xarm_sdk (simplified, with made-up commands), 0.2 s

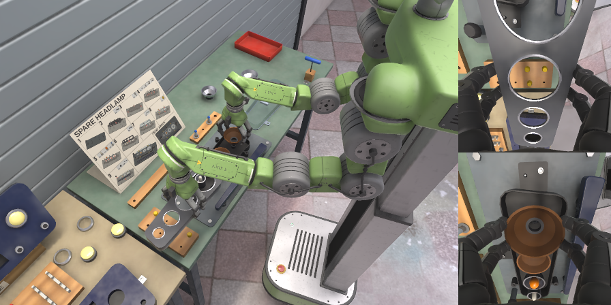R 472 -71 100, 0 0 -100, -97 23 0, 66, tips 18 -41 146, 18 40 146, -18 41 146, -18 -41 146. L 512 298 159, 0 0 -100, -97 26 0, 92, tips 19 54 147, 18 -54 147, -18 -51 147, -18 52 146. Base. Camera 213 749 1094, 20 -58 -79, -94 -33 0
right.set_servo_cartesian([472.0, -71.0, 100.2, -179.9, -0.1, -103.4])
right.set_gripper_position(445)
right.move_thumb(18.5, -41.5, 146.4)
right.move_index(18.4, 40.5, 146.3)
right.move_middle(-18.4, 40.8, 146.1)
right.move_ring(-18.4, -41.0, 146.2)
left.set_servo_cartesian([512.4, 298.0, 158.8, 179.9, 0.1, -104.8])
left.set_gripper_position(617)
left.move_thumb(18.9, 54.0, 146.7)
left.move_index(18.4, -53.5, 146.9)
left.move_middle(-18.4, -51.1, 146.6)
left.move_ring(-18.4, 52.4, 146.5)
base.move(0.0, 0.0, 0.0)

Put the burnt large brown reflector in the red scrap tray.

right.set_servo_cartesian([470.8, -91.1, 122.7, -180.0, -0.1, -104.9])
right.set_gripper_position(346)
right.move_thumb(18.3, -24.7, 143.7)
right.move_index(18.4, 14.2, 140.6)
right.move_middle(-18.4, 15.6, 141.5)
right.move_ring(-18.4, -15.3, 141.5)
left.set_servo_cartesian([512.2, 298.0, 159.1, 179.9, 0.2, -104.8])
left.set_gripper_position(518)
left.move_thumb(18.9, 22.8, 143.8)
left.move_index(18.4, -7.1, 139.0)
left.move_middle(-18.4, -5.5, 137.5)
left.move_ring(-18.4, 8.4, 138.5)
base.move(-0.1, -0.1, 0.0)
